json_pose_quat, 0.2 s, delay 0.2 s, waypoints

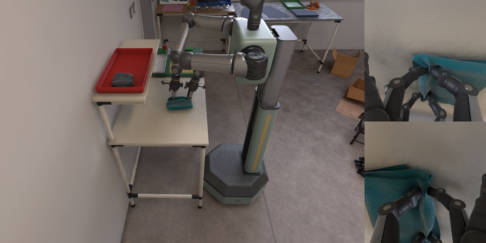R 503 -138 22, 15 6 -99, 9 -100 -4, 3, tips 0 -12 143, 23 95 135, 0 8 146, -23 96 135. L 394 -148 23, 31 -5 -95, -5 100 -7, 1, tips 0 18 141, 23 -95 135, 0 -1 145, -23 -96 135. Base. Camera 367 1243 1039, 4 -74 -67, -100 -3 -2
{"right": {"position": [0.503, -0.138, 0.022], "rotation": [0.025, -0.996, -0.043, -0.079], "gripper": 0.003, "thumb": [0.000, -0.012, 0.143], "index": [0.023, 0.095, 0.135], "middle": [0.000, 0.008, 0.146], "ring": [-0.023, 0.096, 0.135]}, "left": {"position": [0.394, -0.148, 0.023], "rotation": [0.157, -0.028, 0.987, -0.031], "gripper": 0.001, "thumb": [0.000, 0.018, 0.141], "index": [0.023, -0.095, 0.135], "middle": [0.000, -0.001, 0.145], "ring": [-0.023, -0.096, 0.135]}, "base": [0.000, 0.000, 0.000]}

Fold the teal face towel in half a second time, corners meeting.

{"right": {"position": [0.504, -0.133, 0.035], "rotation": [0.025, -0.996, -0.041, -0.077], "gripper": 0.000, "thumb": [0.000, 0.010, 0.132], "index": [0.023, 0.088, 0.140], "middle": [0.000, -0.026, 0.124], "ring": [-0.023, 0.089, 0.140]}, "left": {"position": [0.393, -0.142, 0.034], "rotation": [0.155, -0.029, 0.987, -0.029], "gripper": 0.000, "thumb": [0.000, 0.001, 0.135], "index": [0.023, -0.086, 0.141], "middle": [0.000, 0.031, 0.121], "ring": [-0.023, -0.087, 0.140]}, "base": [0.000, 0.000, -0.001]}
